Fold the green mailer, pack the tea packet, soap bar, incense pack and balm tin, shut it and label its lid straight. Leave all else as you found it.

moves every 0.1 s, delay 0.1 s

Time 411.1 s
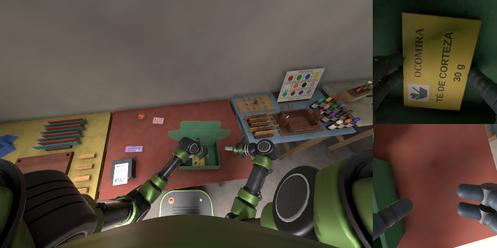C558 R578691326504594534600499491047t500468629i512531630m488531630e550653232 L524714321497600505600503501076t500548645i512455647m488455647e454655251

Lt500503500i500496500m500497500
Lt500504500i500496500m500496500
Lt500505500i500494500m500493500
Lt500503500
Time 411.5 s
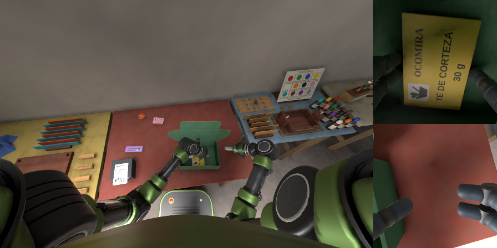C558 R578691326504594534600499491047t500468629i512531630m488531630e550653232 L524714321497600505600503501083t500552645i512452647m488452647e454655251

hold
hold
hold
L500480499
L500460499
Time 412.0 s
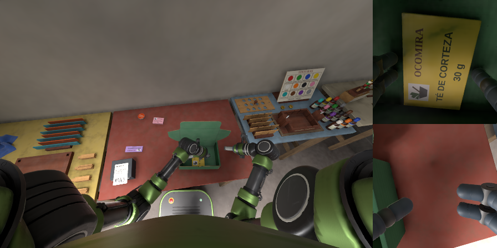C558 R578691326504594534600499491047t500468629i512531630m488531630e550653232 L524714321497600505600503501090t500554645i512448647m488447647e453655251

L500445499
L496444498t500503500i500496500m500497500
L479455494502501500500
L460468489503502501500
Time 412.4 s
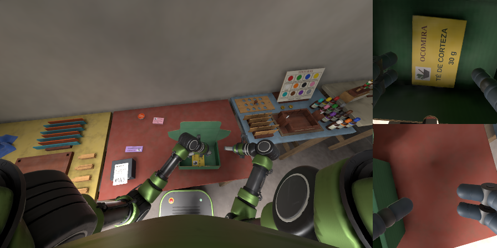C558 R578691326504594534600499491047t500468629i512531630m488531630e550653232 L524699321498600505600502501090t500554645i512447647m488447647e454655251

L446478484504503501500
L440481483505504501500
R499499499 L438485488506504501500
L438489496506504501500
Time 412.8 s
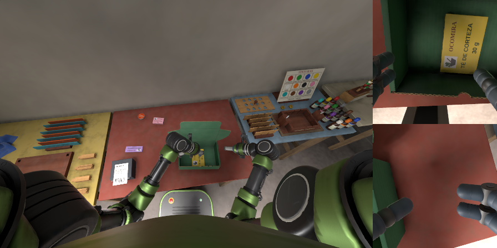C558 R578691326504594534600499491047t500468629i512531630m488531630e550653232 L508689317498599510600503498095t500557645i512444647m488444647e447655241

L440496508505504501500
L441502519505503501500
L443506527503502501500
L444508531
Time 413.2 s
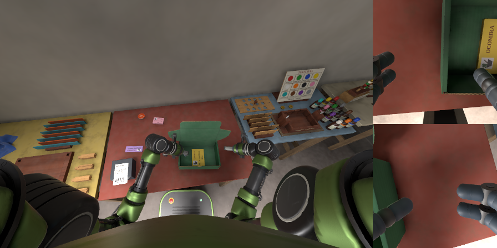C558 R578691326504594534600499491047t500468629i512531630m488531630e551653232 L488687318498599516600503493095t500557645i512444647m488444647e445654231

L445509533
L445509533
L446509535
L449509537
